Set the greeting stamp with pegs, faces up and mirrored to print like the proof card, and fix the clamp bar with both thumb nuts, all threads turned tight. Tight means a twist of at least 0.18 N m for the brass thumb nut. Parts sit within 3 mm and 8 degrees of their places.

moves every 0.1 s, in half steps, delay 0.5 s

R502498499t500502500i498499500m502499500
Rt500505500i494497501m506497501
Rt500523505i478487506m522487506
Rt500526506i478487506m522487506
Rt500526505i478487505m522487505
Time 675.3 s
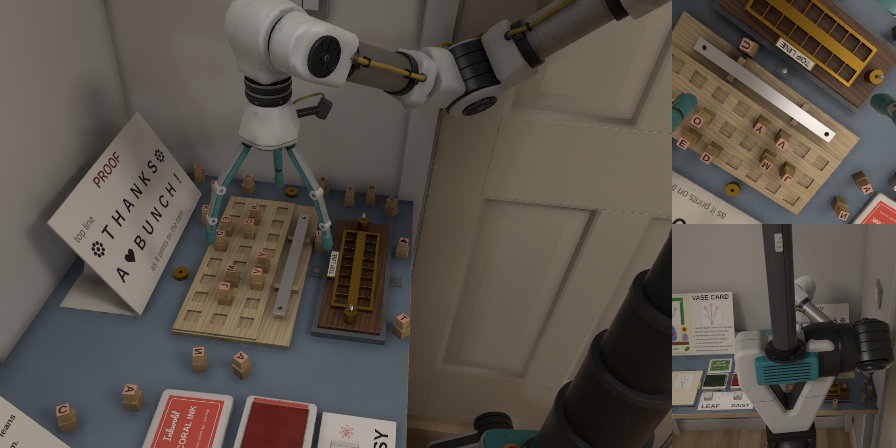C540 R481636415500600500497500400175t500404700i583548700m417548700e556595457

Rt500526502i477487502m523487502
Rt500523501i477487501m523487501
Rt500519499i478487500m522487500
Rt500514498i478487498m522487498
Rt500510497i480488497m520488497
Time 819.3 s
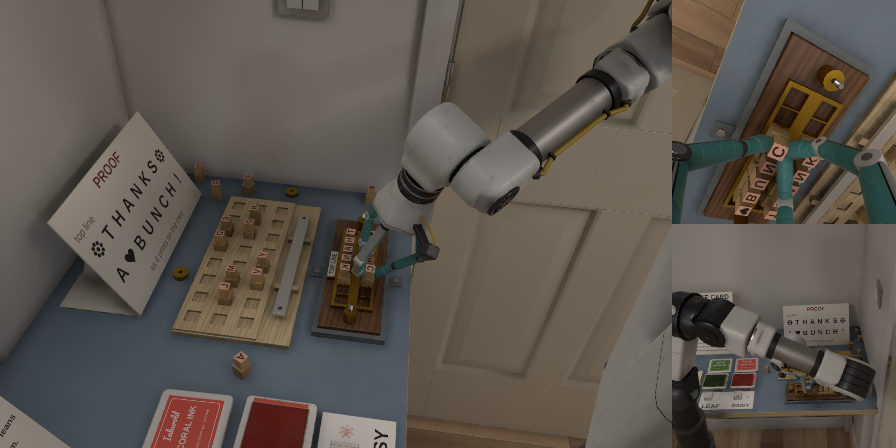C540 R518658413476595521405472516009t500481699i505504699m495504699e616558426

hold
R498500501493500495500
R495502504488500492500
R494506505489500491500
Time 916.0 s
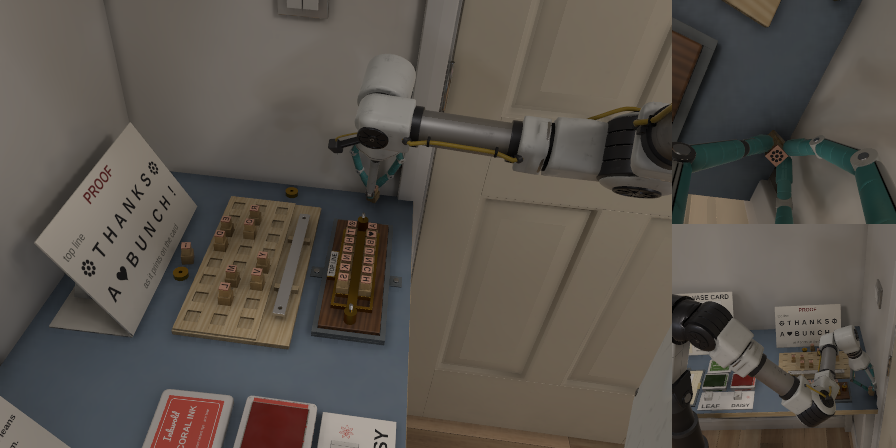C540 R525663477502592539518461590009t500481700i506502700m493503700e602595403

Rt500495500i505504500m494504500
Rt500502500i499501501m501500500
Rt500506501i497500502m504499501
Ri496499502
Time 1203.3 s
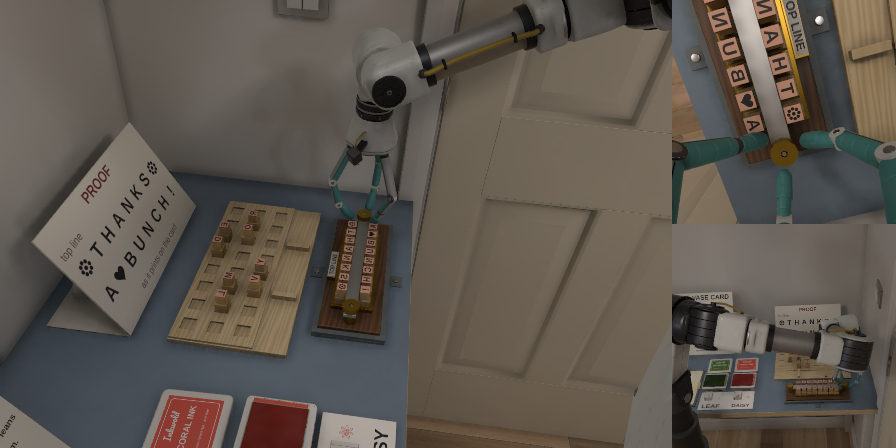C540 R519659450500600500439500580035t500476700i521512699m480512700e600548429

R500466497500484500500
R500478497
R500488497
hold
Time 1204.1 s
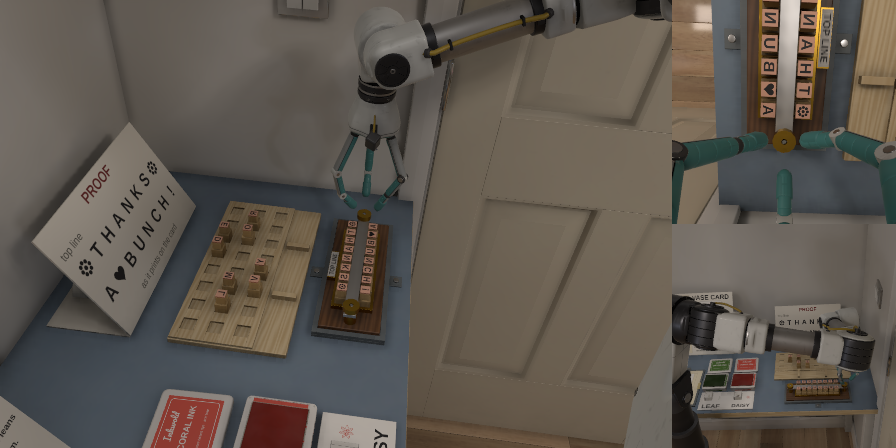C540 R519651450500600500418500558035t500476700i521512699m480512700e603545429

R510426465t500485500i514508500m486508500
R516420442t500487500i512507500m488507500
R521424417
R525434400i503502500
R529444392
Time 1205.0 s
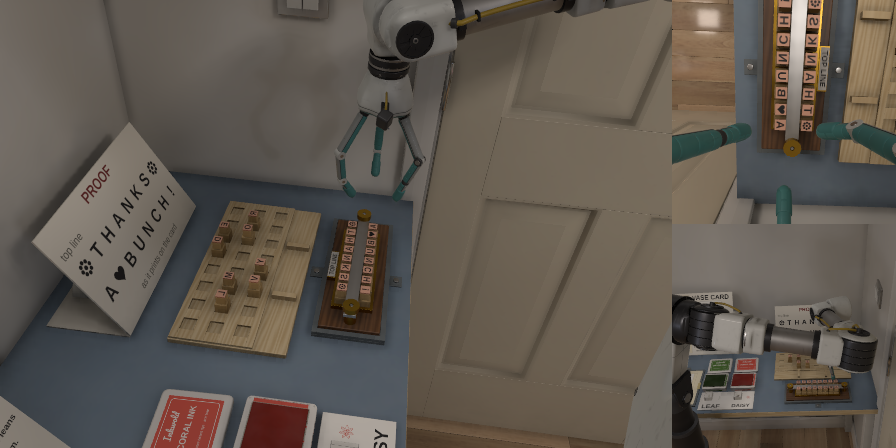C540 R523635437500600501418499558071t500458700i536521700m464521700e611538427

hold
hold
hold
hold
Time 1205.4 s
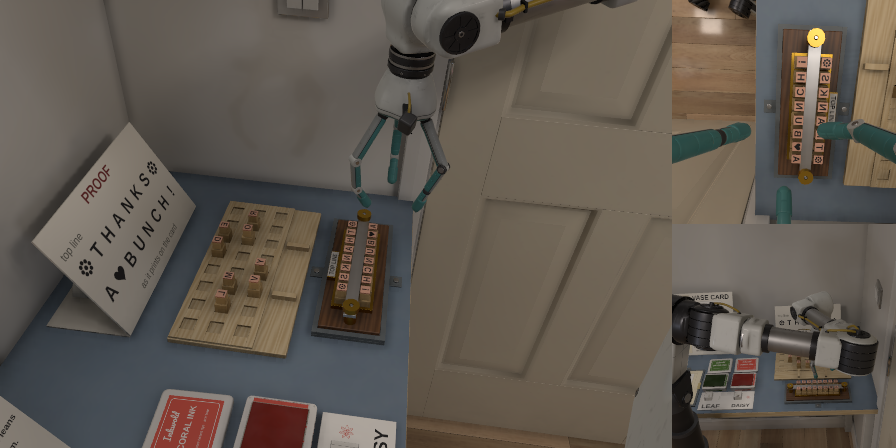C540 R527628422500600501418499558071t500458700i536521700m464521700e616536426

hold
hold
R500498497
hold
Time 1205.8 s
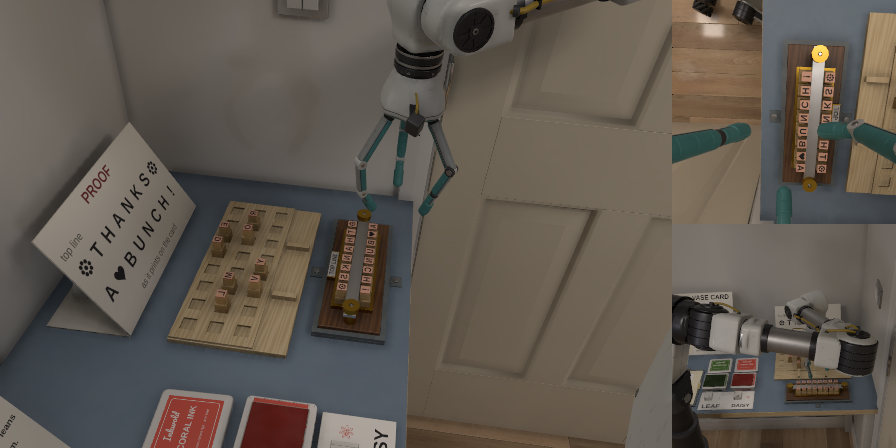C540 R528626418500600501418500558071t500458700i536521700m464521700e617535425

hold
R499498496
hold
hold
R500498497
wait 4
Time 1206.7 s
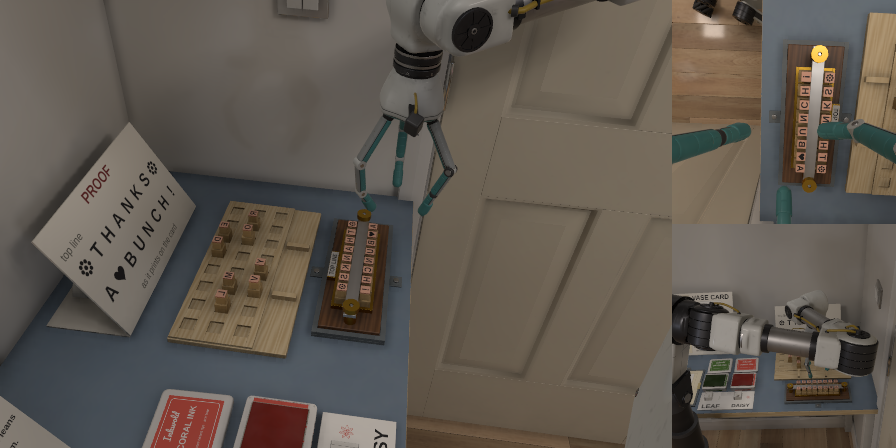C540 R527626418500600500418500558071t500458700i536521700m464521700e617535426

hold
hold
hold
hold
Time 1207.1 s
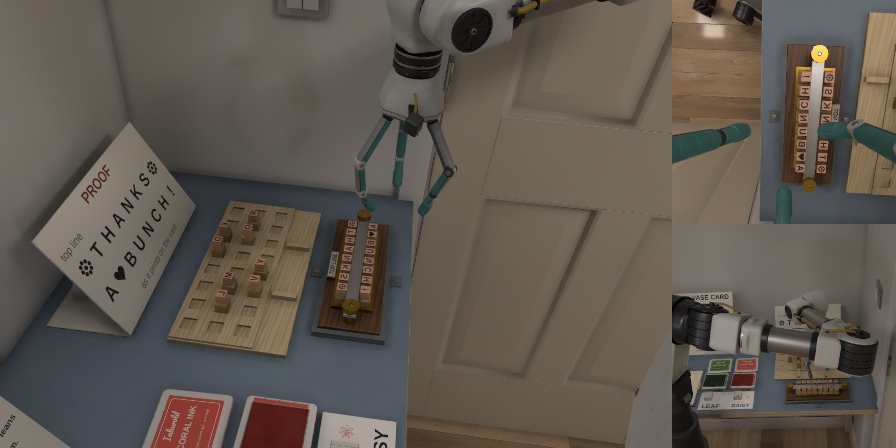C540 R527626418500600500418500558071t500458700i536521700m464521700e617535426

hold
hold
hold
hold
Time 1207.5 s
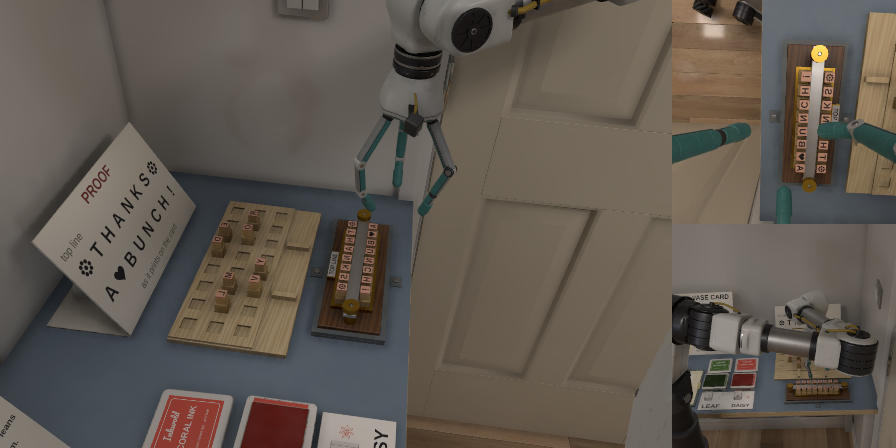C540 R527626418500600500418500558071t500458700i536521700m464521700e617535426

done
